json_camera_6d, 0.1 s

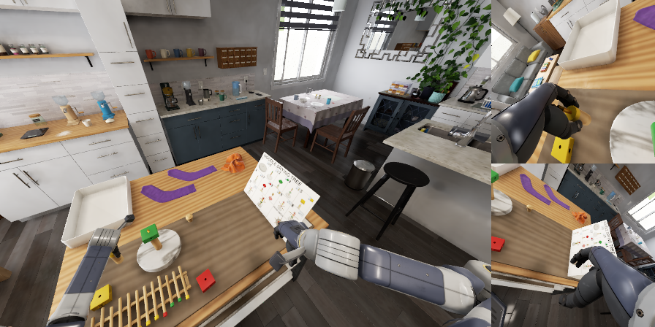R 122 262 506, 0 80 61, -26 -58 77, 70, tips 15 5 125, 24 90 126, 6 89 125, -10 40 66, -22 39 60. L -552 378 686, 0 79 61, 95 19 -24, 23, tips 15 -27 124, 24 -65 126, 6 -66 125, -9 -40 62, -21 -40 56. Base. Head 0 37. Camera 1706, 0 -79 -61
{"right": {"position": [0.122, 0.262, 0.506], "rotation": [-0.966, 0.158, -0.207, -0.260, -0.585, 0.768], "gripper": 0.070, "thumb": [0.015, 0.005, 0.125], "index": [0.024, 0.090, 0.126], "middle": [0.006, 0.089, 0.125], "ring": [-0.010, 0.040, 0.066], "little": [-0.022, 0.039, 0.060]}, "left": {"position": [-0.552, 0.378, 0.686], "rotation": [0.306, -0.577, 0.758, 0.952, 0.189, -0.240], "gripper": 0.023, "thumb": [0.015, -0.027, 0.124], "index": [0.024, -0.065, 0.126], "middle": [0.006, -0.066, 0.125], "ring": [-0.009, -0.040, 0.062], "little": [-0.021, -0.040, 0.056]}, "base": [0.000, 0.000, 0.000], "head": [0.001, 0.650]}

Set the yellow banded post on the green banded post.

{"right": {"position": [0.122, 0.261, 0.506], "rotation": [-0.966, 0.158, -0.207, -0.260, -0.584, 0.769], "gripper": 0.070, "thumb": [0.015, 0.005, 0.125], "index": [0.024, 0.090, 0.125], "middle": [0.006, 0.088, 0.125], "ring": [-0.010, 0.040, 0.066], "little": [-0.021, 0.039, 0.060]}, "left": {"position": [-0.540, 0.338, 0.662], "rotation": [0.251, -0.587, 0.770, 0.968, 0.152, -0.199], "gripper": 0.009, "thumb": [0.017, -0.041, 0.121], "index": [0.023, -0.058, 0.124], "middle": [0.006, -0.061, 0.123], "ring": [-0.010, -0.040, 0.059], "little": [-0.021, -0.040, 0.055]}, "base": [0.000, 0.000, 0.000], "head": [0.002, 0.650]}
